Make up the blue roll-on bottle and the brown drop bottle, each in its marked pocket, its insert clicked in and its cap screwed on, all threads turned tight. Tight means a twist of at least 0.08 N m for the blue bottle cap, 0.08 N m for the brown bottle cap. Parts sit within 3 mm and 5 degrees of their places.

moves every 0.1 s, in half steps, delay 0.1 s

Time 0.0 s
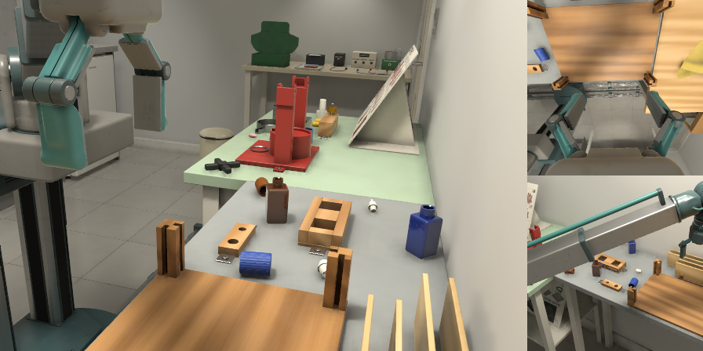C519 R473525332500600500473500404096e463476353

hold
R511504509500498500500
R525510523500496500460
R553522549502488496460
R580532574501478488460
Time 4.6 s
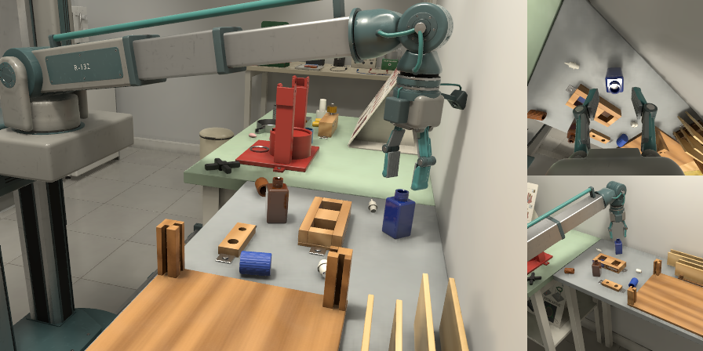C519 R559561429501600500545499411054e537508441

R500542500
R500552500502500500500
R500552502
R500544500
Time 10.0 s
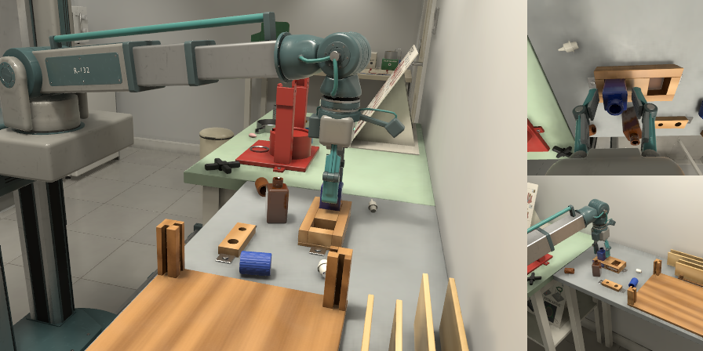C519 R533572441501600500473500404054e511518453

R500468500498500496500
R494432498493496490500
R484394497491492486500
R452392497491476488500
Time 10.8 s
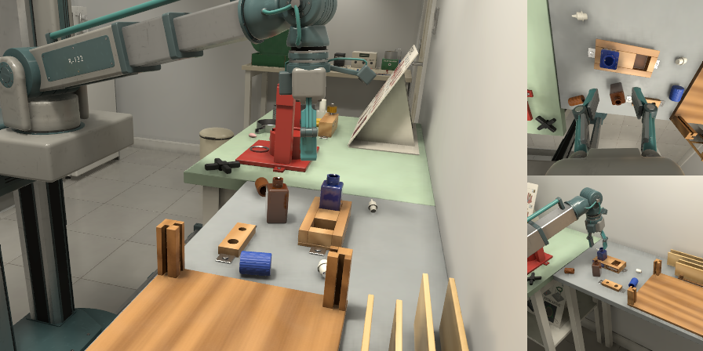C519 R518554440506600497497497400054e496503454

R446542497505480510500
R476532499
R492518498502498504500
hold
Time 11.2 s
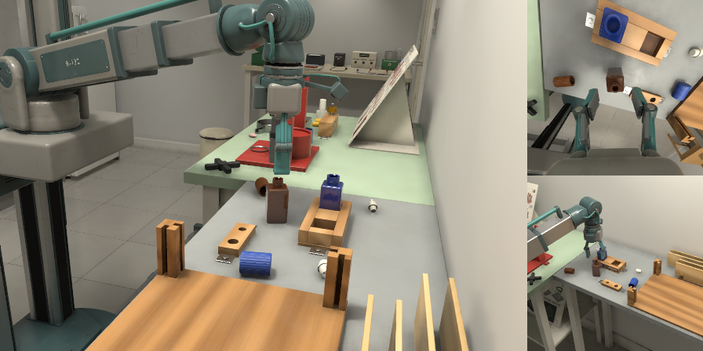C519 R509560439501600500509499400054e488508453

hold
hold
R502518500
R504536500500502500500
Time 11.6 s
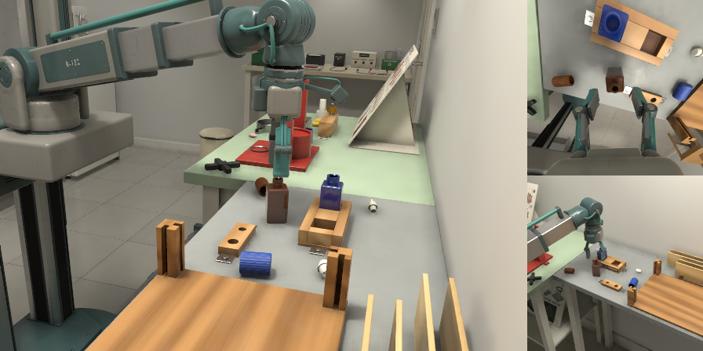C519 R509561439500600500509500400054e488509453

R504550500
R502552500
R500546500
R500538500
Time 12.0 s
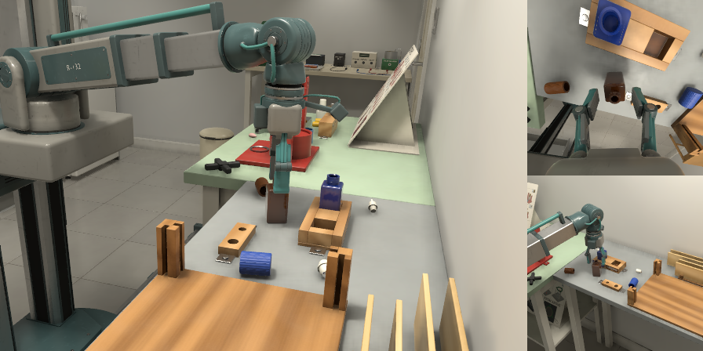C519 R509569439500600500508500400054e489515453

R500528500
R500520500
hold
hold
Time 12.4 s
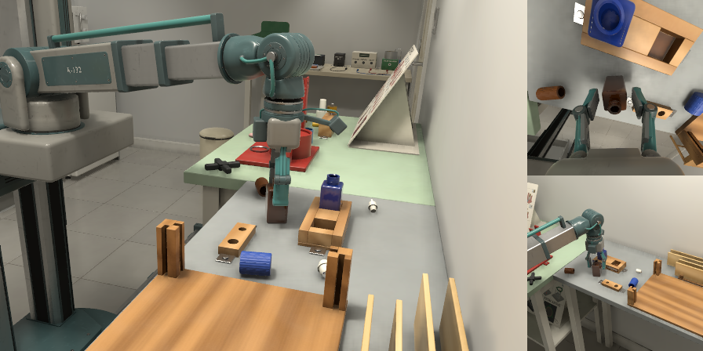C519 R509573439500600500508500400054e489520453

hold
R500500500500500500460
R500500500500500500460
R500500500500500500460
R500500500500500500460
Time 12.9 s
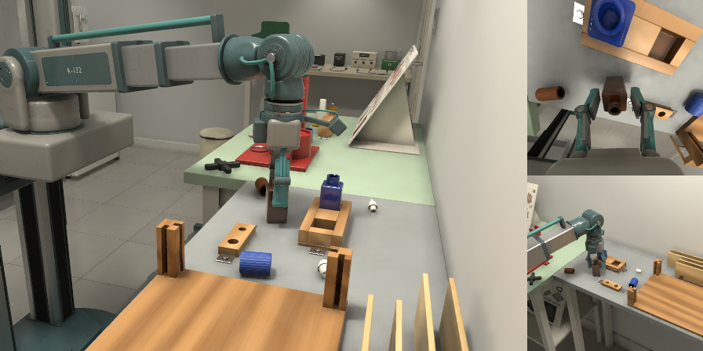C519 R509574439500600500508500400046e489520453

R500500500500500500464
hold
hold
hold
R500484500500502498500
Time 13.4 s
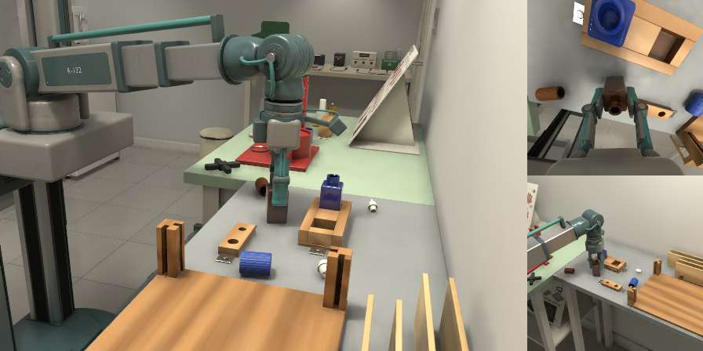C519 R509574439500600500508500400035e489520453

R506466496498506496500
R525446477496518494500
R548438455496532494500
R569446436498544498500
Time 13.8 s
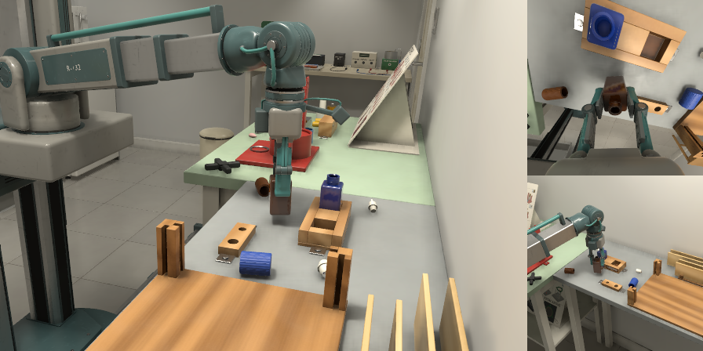C519 R511568437502600499502499400035e489516452

R578460425502546500500
R574482430502540502500
R565498440502528504500
R542512462502516504500
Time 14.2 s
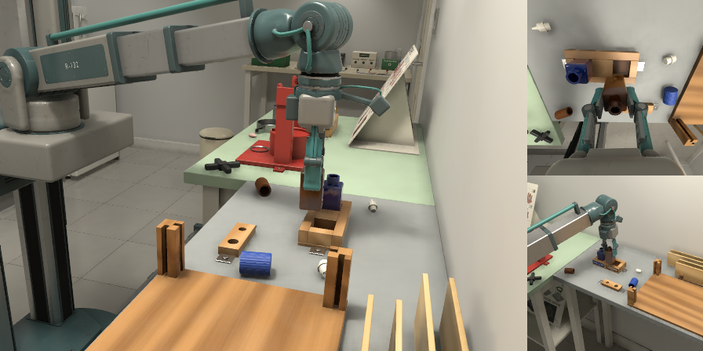C519 R524562426502600499478499403035e501509442

R521518481502508504500
R506516494
hold
hold
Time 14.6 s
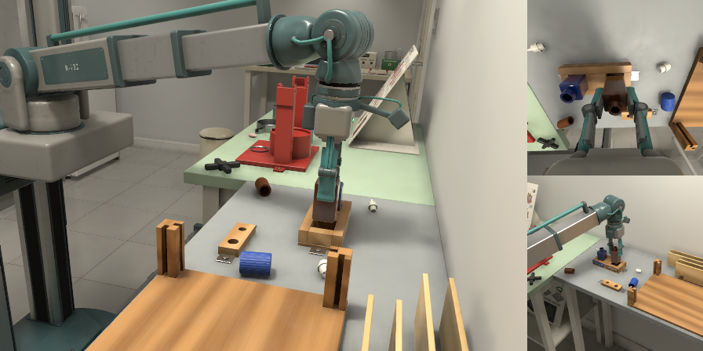C519 R528564422500600500473500404035e508511436

hold
R500504498
R500510498502498498500
R498516498
R498520500
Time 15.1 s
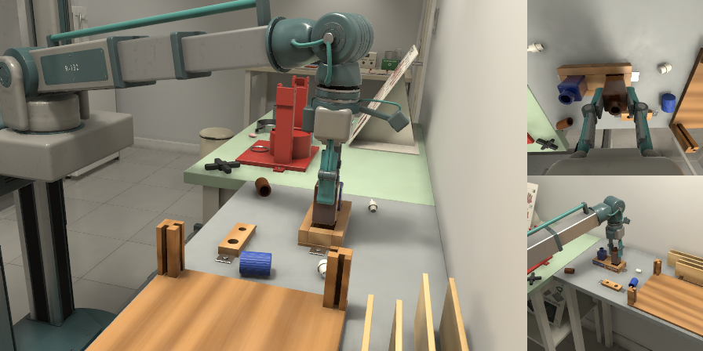C519 R528565422500600500473500404035e508512436

R500524500
R500526500
R500526500
R500522500
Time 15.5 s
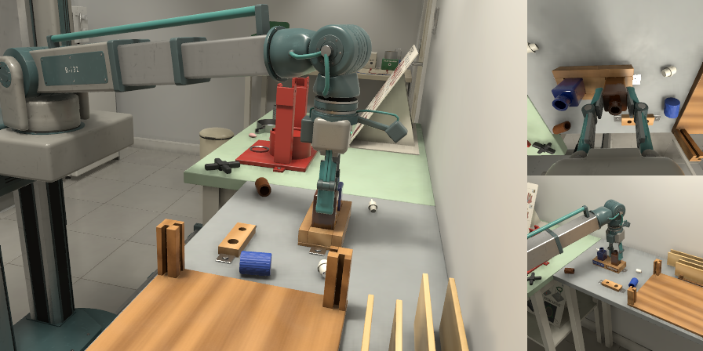C519 R527570422500600501473501404035e507516436

R500516500
R500510500
hold
R500502500
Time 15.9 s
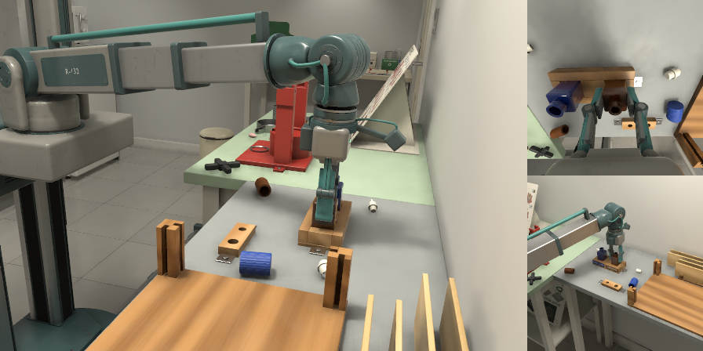C519 R527572422500600501473501404035e507518436

hold
hold
R500502500500500500519
hold
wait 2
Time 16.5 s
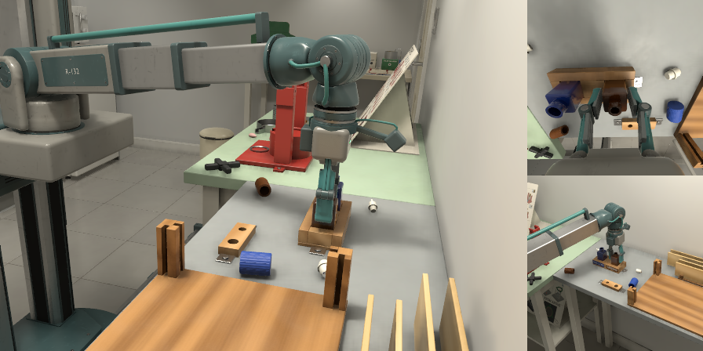C519 R528572422500600500473501404048e507519436

hold
hold
R500490500498500498500
R500472500496500496500
R500444496496484494482
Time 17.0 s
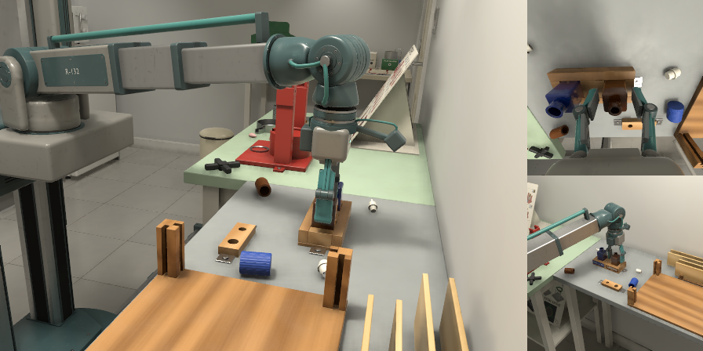C519 R528572422501600500473500404054e507518436

R499414490495456490500
R498410472497424490500
R497430450500398494500
R494468430502384498500
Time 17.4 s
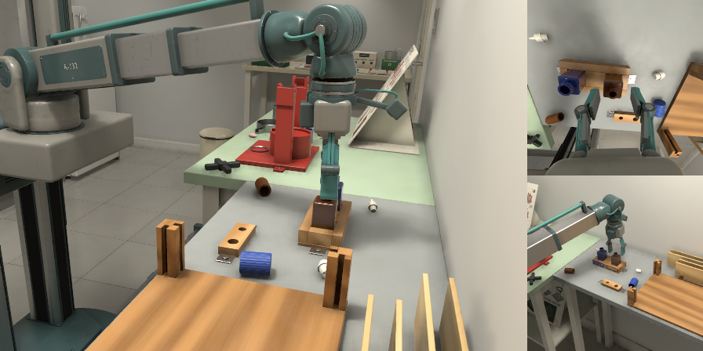C519 R527560420506600499494499400046e504508435

R495504420506376500500
R493528418510374499500
R493542420512372497500
R492548422514372493500
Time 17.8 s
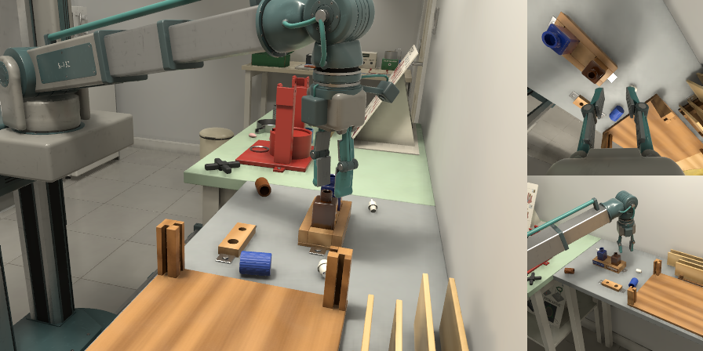C519 R527558408505600505559501419036e505506421

R492552424513374489500
R492554428515388489500
R494560434514410491500
R495554450512440495500
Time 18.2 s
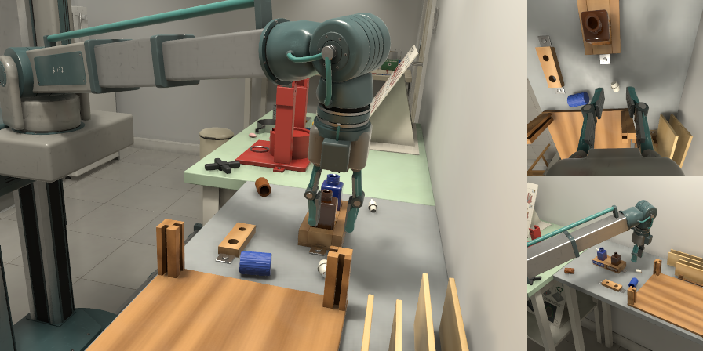C519 R525567395502599516598502479036e507514403

R496546472508468498500
R497530490504488500500
hold
hold
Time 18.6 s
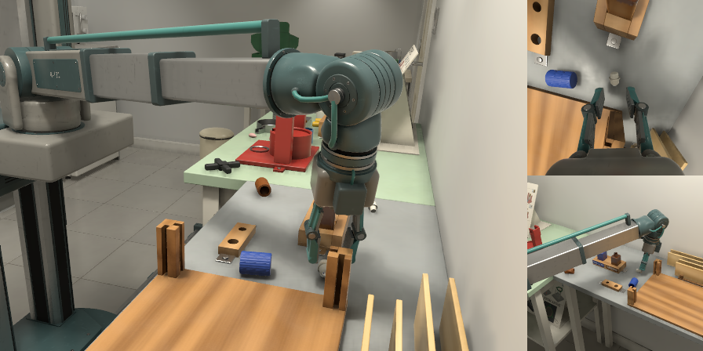C519 R525575389499597522600500506036e508521394

R500502500
hold
hold
R500510502
R500520506
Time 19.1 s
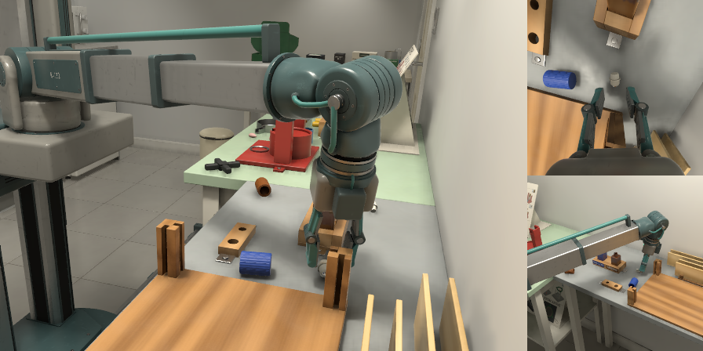C519 R525576389498597522600500506036e508522394

R500528508
R498528508
R498526508
R498522506
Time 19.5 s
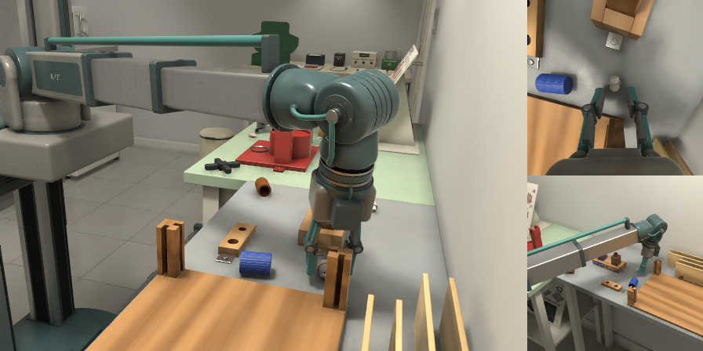C519 R525580390498597522600500505036e508526395

R500518504
R500512502
hold
hold
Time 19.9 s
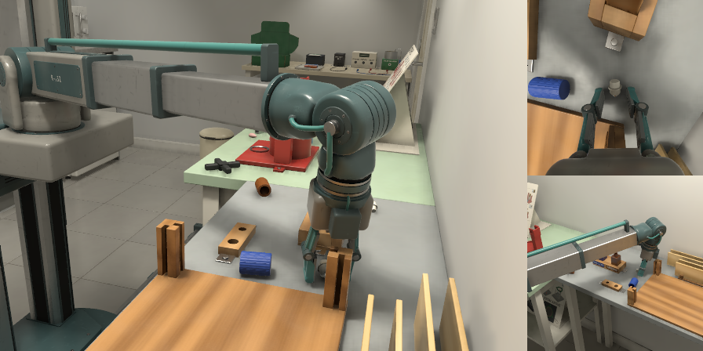C519 R525583391498597522600500505036e508528396

R500500500500500500464
hold
hold
hold
hold
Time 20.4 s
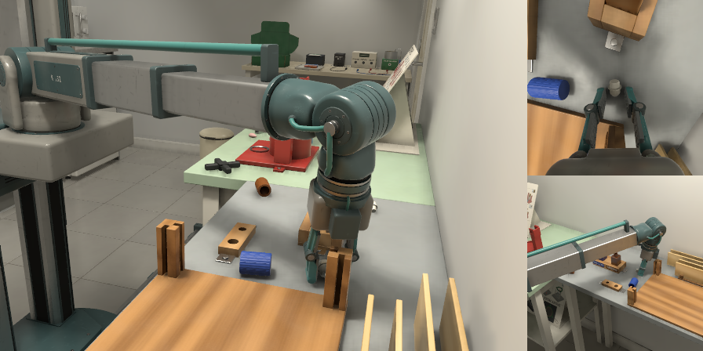C519 R525583391499597522600500506025e508529396

hold
hold
hold
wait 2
R500480500494502498500
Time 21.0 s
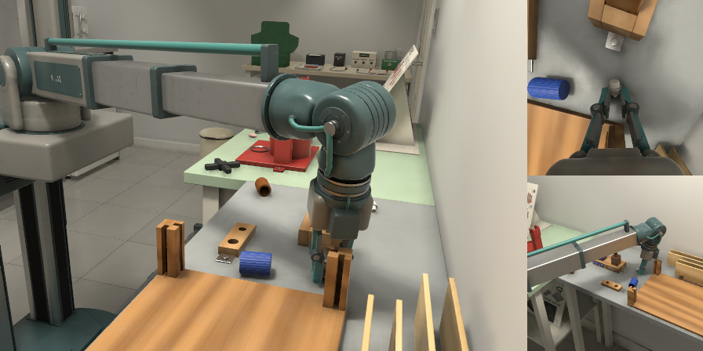C519 R525583391499597522600500505016e508529396

R500456500484504499500
R500426504458512502500
R500408508430520508500
R503402524410524507500
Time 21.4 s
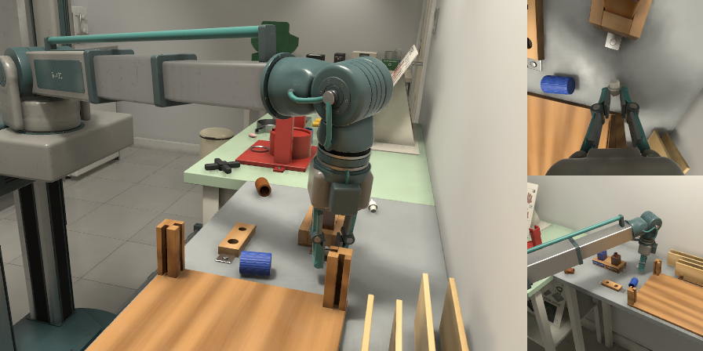C519 R525575391499600509600501501015e507523400

R504408542398522506500
R508428564394514502500
R511444582392504498500
R514462597393492494500
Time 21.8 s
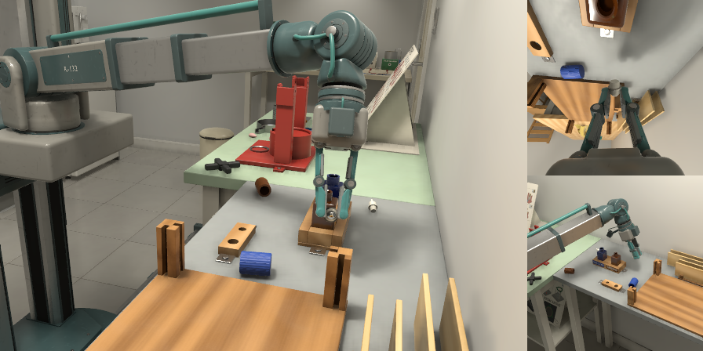C519 R525561398494589454599500489016e508513433

R514472607393482492500
R514480613397470490500
R517482619401458488500
R519484625407446489500
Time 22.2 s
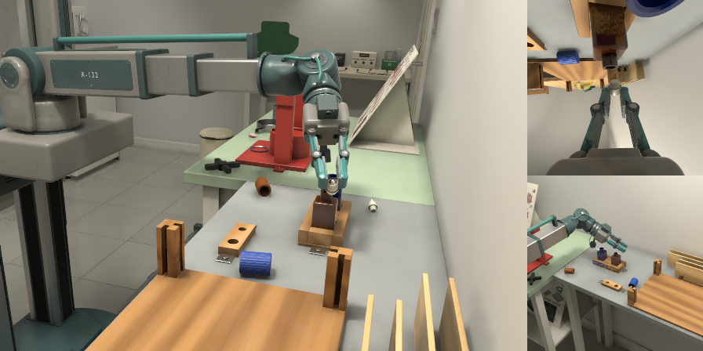C519 R527556415505547412600492502016e503528471

R521488631417438493500
R521498627438442498500
R518510611460454502500
R512520575480472503500
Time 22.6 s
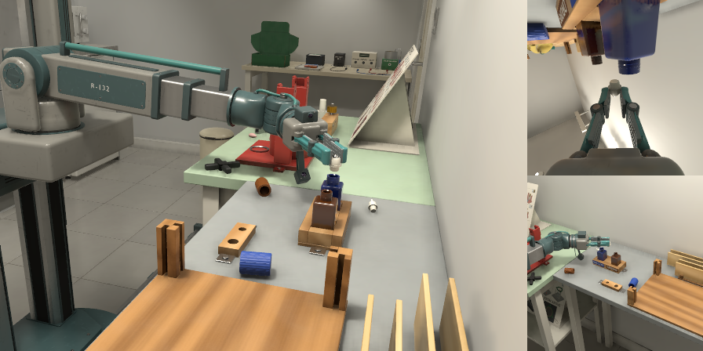C519 R530554436537504407593496536016e487548495

R506526542492486504500
R503522516
hold
hold
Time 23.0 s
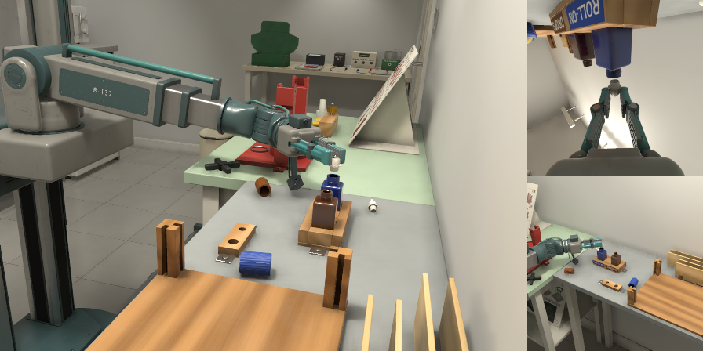C519 R531558444545499411589500545016e482554501

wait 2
R500506498
R498510496
R500516496
R500518498
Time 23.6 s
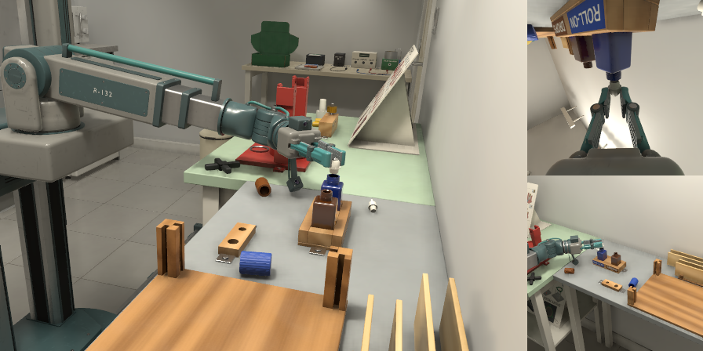C519 R531559444545500411589500545016e482555501

R500520500
R500522500
R500522500
R500522500
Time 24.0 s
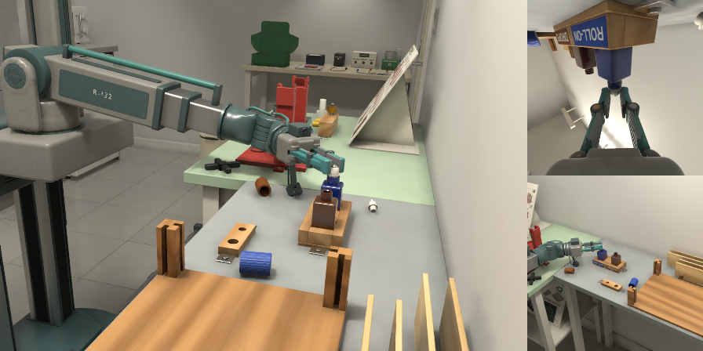C519 R531562444545499411589500545016e482558501

R500526498502500502500
R500526498
hold
hold
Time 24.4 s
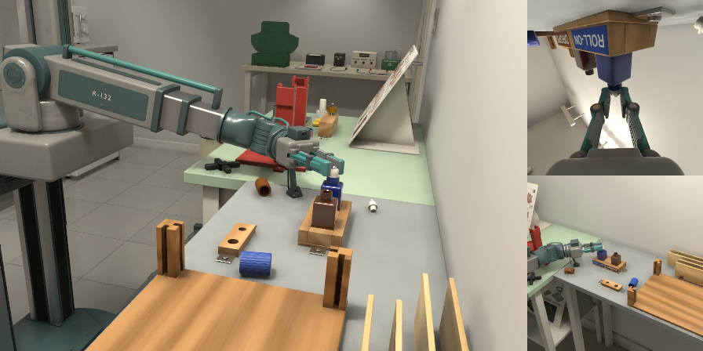C519 R531563444545497411589500545016e482560500

R500514498
R500504498506500504520
R500502498
hold
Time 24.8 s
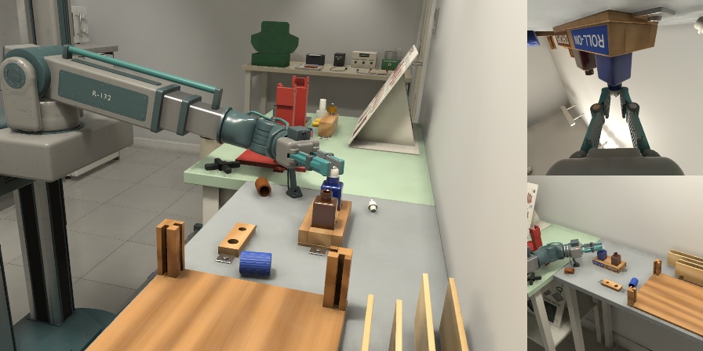C519 R531563444545497411589500545016e482560500

hold
hold
hold
R504500500
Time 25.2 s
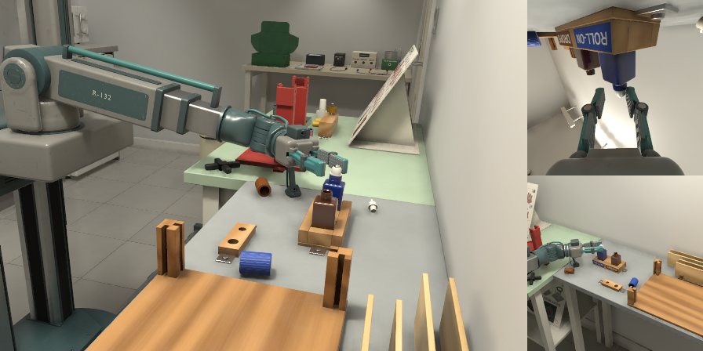C519 R531562443545499411589500545035e482559500

R504482500502500498500
R502454500500500492497
R500410500501500482500
R498376500504502470500
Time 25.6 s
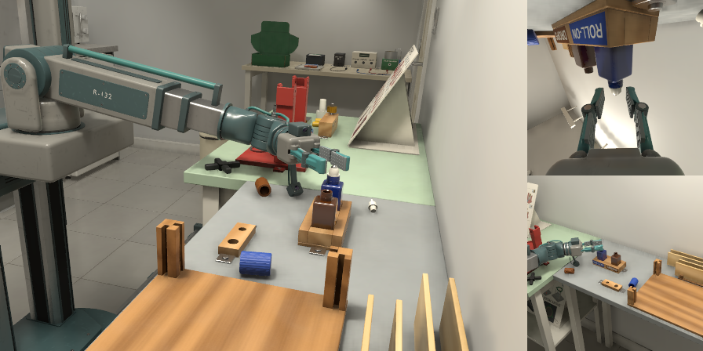C519 R531560443545498411589499545036e482557500

R500364500525508443500
R498368500545514415500
R498384500562518394500
R500398500570520388500
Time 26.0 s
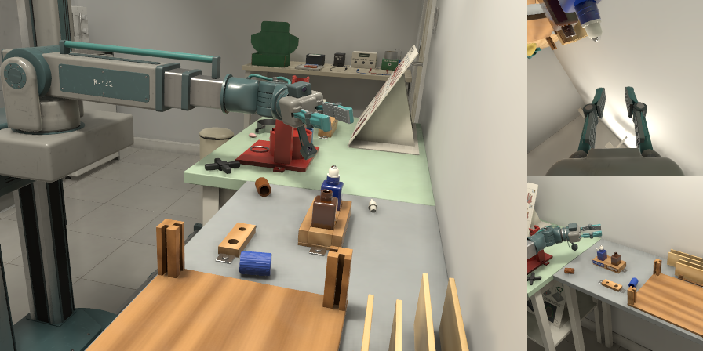C519 R531539443541497409586469540032e484540501

R506408500574524386500
R516416501576526388500
R538430500580530391500
R558450501582534397500
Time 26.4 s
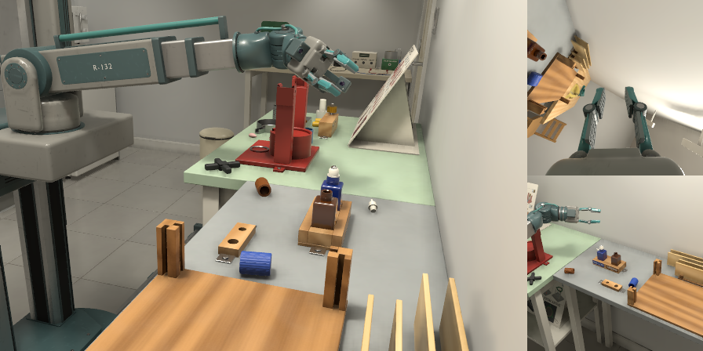C519 R532522443532514406548412503032e490518502

R578484502585540405500
R586516503587546413500
R582548505590552423500
R571570510592558431500
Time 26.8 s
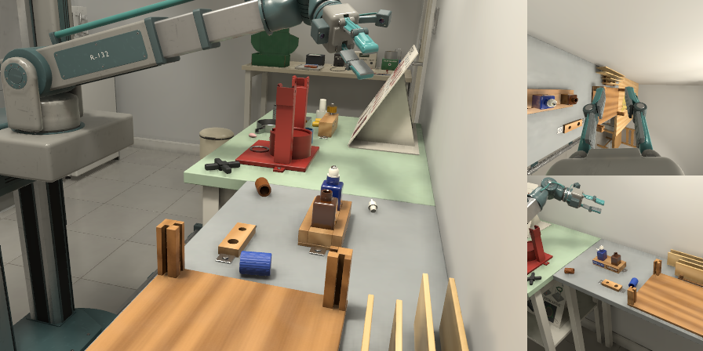C519 R543517444528543414490413453032e504500498

R553588513593566441500
R537598518593572449500
R523604521592578459500
R511604523592582467500
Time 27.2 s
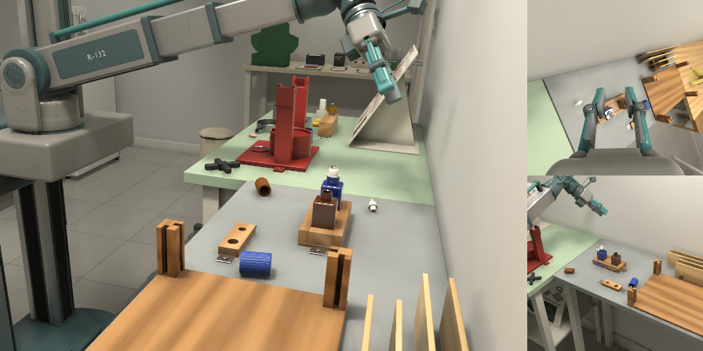C519 R553531446523575438442459430032e518495488

R505604526591586477500
R501604524589590487500
R499610524586592499500
R499612526583586507500
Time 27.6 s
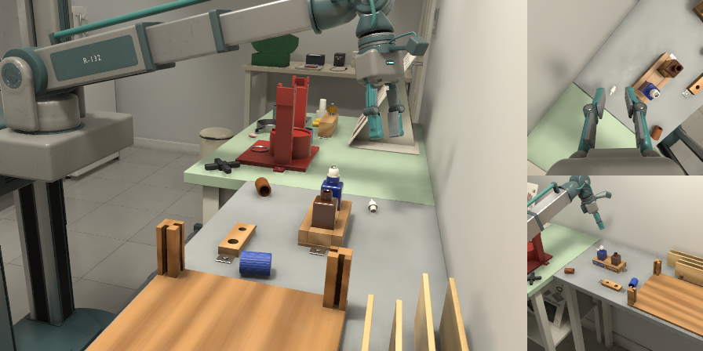C519 R555549450514596475409502459032e524500472

R499610524565568514500
R499602520547546517500
R499580516527524515500
R499556510
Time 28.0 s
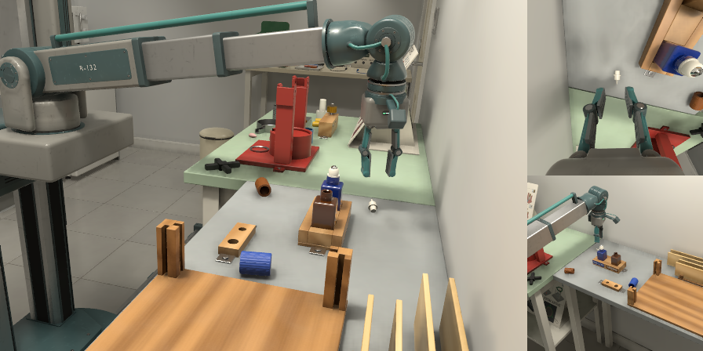C519 R555567454504599511400504502033e530514458

R498530506504502504500
hold
hold
hold
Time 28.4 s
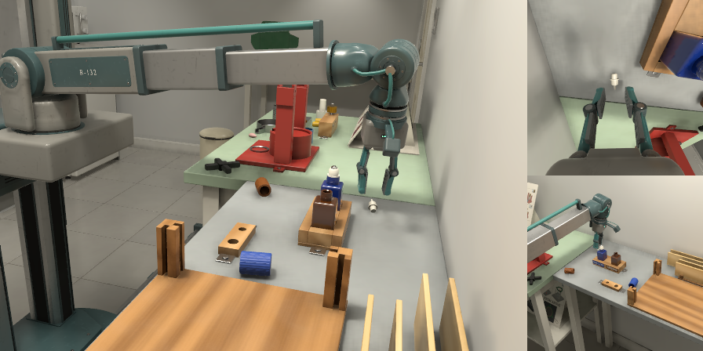C519 R555575455501599517400500507033e532521456

hold
R502510502
R502520504500498500500
R502528506
R500530506
